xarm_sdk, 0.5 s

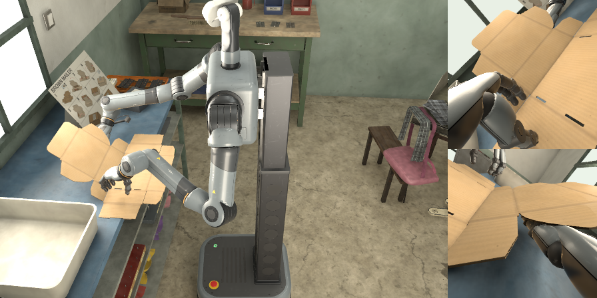R 640 -181 821, 4 32 -95, 36 88 31, 27, tips 59 103 74, 33 140 100, 6 153 101, -22 144 97. L 490 120 894, 8 -5 -100, -88 46 -10, 59, tips 17 -9 123, 27 -84 125, 6 -85 124, -16 -85 121. Base. Camera 38 1290 1981, 3 -79 -61, -100 -2 -2
right.set_servo_cartesian([639.9, -181.4, 820.7, 161.9, -4.4, 159.5])
right.set_gripper_position(238)
right.move_thumb(58.9, 103.2, 73.7)
right.move_index(33.0, 140.1, 99.9)
right.move_middle(5.6, 153.0, 101.5)
right.move_ring(-21.9, 144.2, 97.1)
left.set_servo_cartesian([489.8, 120.1, 893.8, -174.5, -0.3, -117.3])
left.set_gripper_position(522)
left.move_thumb(17.1, -9.1, 123.3)
left.move_index(27.0, -84.2, 124.6)
left.move_middle(5.6, -84.9, 124.5)
left.move_ring(-16.0, -84.7, 120.9)
base.move(0.0, 0.0, 0.0)

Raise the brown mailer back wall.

right.set_servo_cartesian([639.9, -181.3, 820.7, 162.0, -4.4, 159.4])
right.move_thumb(58.3, 103.5, 73.7)
right.move_index(32.8, 142.9, 96.3)
right.move_middle(5.6, 153.2, 101.4)
right.move_ring(-21.5, 143.9, 96.8)
left.set_servo_cartesian([502.2, 196.1, 866.6, -179.6, -0.1, -116.1])
left.move_thumb(16.6, -9.2, 123.7)
left.move_index(27.3, -84.3, 124.6)
left.move_middle(5.6, -85.0, 124.4)
left.move_ring(-15.5, -84.9, 120.8)
